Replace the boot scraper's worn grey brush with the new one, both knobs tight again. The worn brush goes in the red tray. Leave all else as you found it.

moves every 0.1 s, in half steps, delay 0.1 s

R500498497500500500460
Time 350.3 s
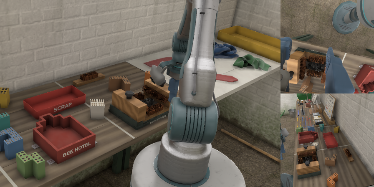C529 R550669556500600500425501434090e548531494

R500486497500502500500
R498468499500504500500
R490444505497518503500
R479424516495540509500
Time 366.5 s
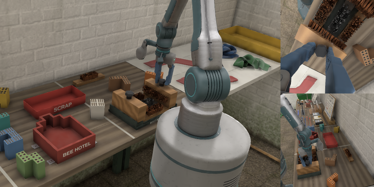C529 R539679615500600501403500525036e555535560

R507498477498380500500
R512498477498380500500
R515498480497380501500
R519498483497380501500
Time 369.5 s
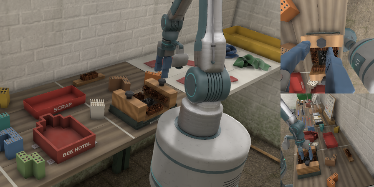C529 R543667606501600500533500406050e559529547

R469498474500612500500
R470498474500612502500
R470498476501612502500
R469498476498610501500
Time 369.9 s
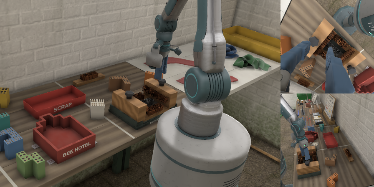C529 R536666601501600500453500412050e557528544

R468498475498610501500
R469498475500612500500
R470498474500612500500
R469498475500612500500
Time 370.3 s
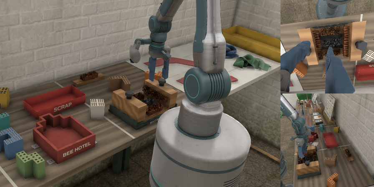C529 R528666596500600500401500485050e555528541

R469498477500612500500
R470498477500612500500
R469498475500612500500
R469498475501610502500
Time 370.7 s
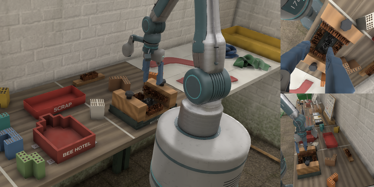C529 R522667592500600500416501554050e553528540

R470498476501610501500
R471496476500612500500
R471498475501612498500
R470498476500608498500
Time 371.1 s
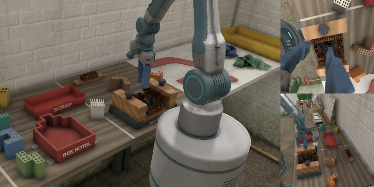C529 R516666587500600500483500599050e551527538

R471500477500602500500
R480508484500576500500
R489516490500548500500
R497512495498522501500
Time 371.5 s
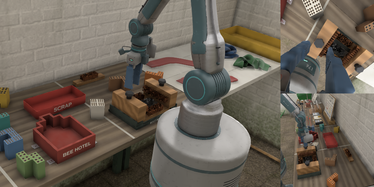C529 R510667583501600501551499586050e548528537

R500504497
R502500499501500502500
hold
R502498499500500500500
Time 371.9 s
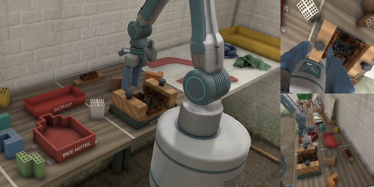C529 R509669582500600500560500580050e547528538

hold
hold
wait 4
R503498500
hold
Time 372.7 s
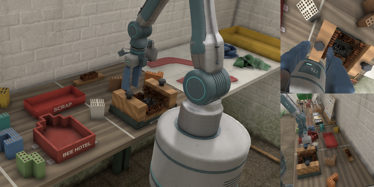C529 R509669582500600500560500580050e547528538

R502498499
hold
R499504496
R497518490500498500500
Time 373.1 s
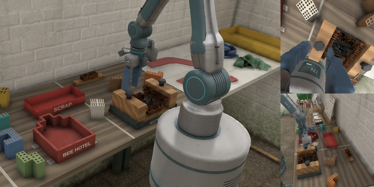C529 R509669582500600500560500580050e547528539

R497534490
R500546493
R499542496
R497524492
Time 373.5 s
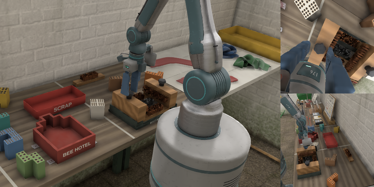C529 R508676581500600500559500581050e542531543

R499506491501500502475
hold
R500498497
hold
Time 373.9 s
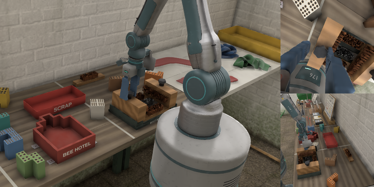C529 R508680580500600500559500581050e540532544

hold
hold
R497498502498474501500
R491498504498430501500
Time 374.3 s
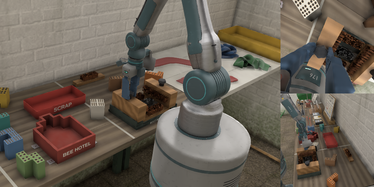C529 R508680580500600501559499581034e540532544

R486496504498398501500
R483496501498386501500
R483496497498386502500
R484496494498386502500
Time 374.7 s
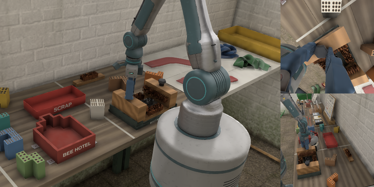C529 R505680581500600501498499600034e538533545

R486496488498386501500
R487496485497386501500
R491496483497386500500
R495496481497386500500
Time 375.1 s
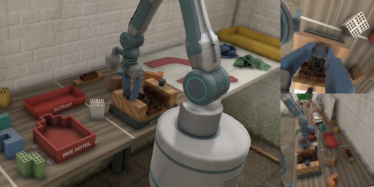C529 R501680580500600501423499564034e537533544

R500496478497388499500
R504496478498388499500
R509496479498386500500
R513498480498386500500
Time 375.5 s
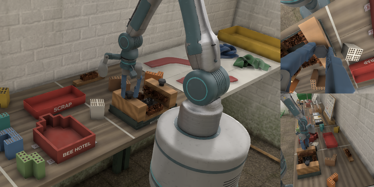C529 R500680576499600501401500486034e537533542

R515498482499386497500
R520498484499386497500
R523498489500388497500
R523498492501388497500
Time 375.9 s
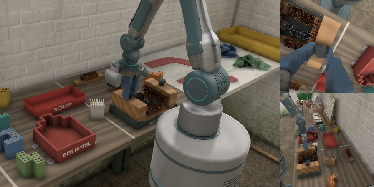C529 R502680573499600500446499416034e538532541

R525498497501386497500
R524498500502386500500
R524498505504388500500
R523498508504388499500
